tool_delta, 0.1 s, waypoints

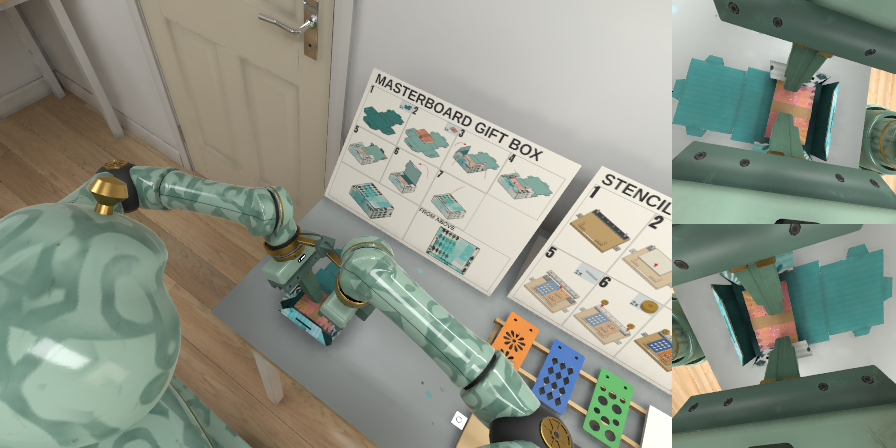R 48 712 304, -13 99 11, 60 -1 80, 0. L 3 718 338, 41 86 -30, -59 -1 -81, 0. Base. Camera 748, 5 82 58, 100 -6 0

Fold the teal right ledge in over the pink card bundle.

R494501502500502500500 L496499506500499500500 B500500500
